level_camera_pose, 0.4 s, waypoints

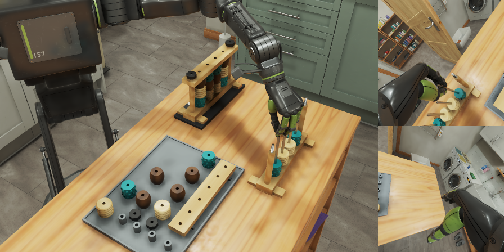R -439 597 609, 0 100 0, 34 0 -94, 96, tips 15 -12 123, 21 106 124, 4 106 125, -13 107 122, -28 104 102. L 229 751 832, 2 100 -3, -53 4 85, 0, tips 15 -39 125, 24 -53 125, 7 -53 125, -10 -41 63, -21 -39 56. Base. Camera 938, -1 66 75, 100 2 0
R390649402500600500534500406096t500500500i500500500m500500500r500500500l500500500 L557688458502600497447504585000t500500500i500500500m500500500r500500500l500500500 B500500500

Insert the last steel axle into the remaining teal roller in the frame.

L557690457501600498446502584000t500496499i499503499m500502499
